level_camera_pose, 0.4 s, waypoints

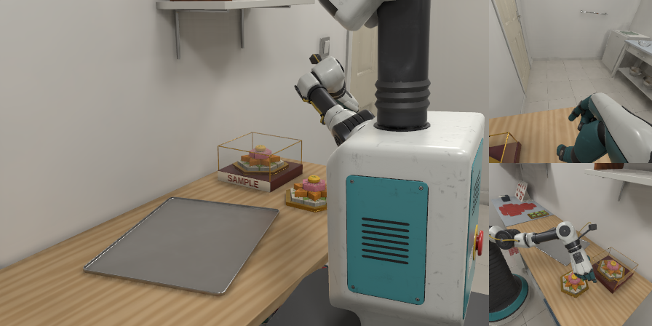R 269 386 1568, -24 87 43, 91 3 42, 28, tips 15 17 125, 15 77 126, 6 43 74, -10 40 66, -21 39 60. Base. Camera 610, -1 32 95, 100 2 0
R567597642476587543591503542028t500500500i500500500m500500500r500500500l500500500 B500500500

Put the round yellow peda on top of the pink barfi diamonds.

R568597642477587544591502542029m500500499
